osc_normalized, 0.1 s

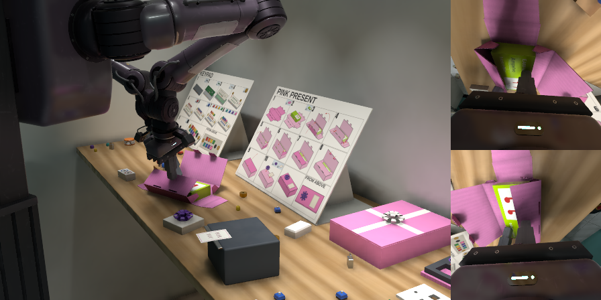R 352 -74 847, 28 15 -95, -96 9 -27, 0. L 417 -35 826, -4 -47 -88, 100 -8 0, 0. Base. Camera -580 -913 1265, 79 56 -27, 57 -82 -2

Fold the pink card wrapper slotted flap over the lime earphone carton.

[0.043, -0.002, -0.023, 0.013, 0.095, -0.004, 0.99, 0.000, 0.000, 0.000, 0.000, 0.000, 0.000, 1.00, 0.000, 0.000, 0.000]
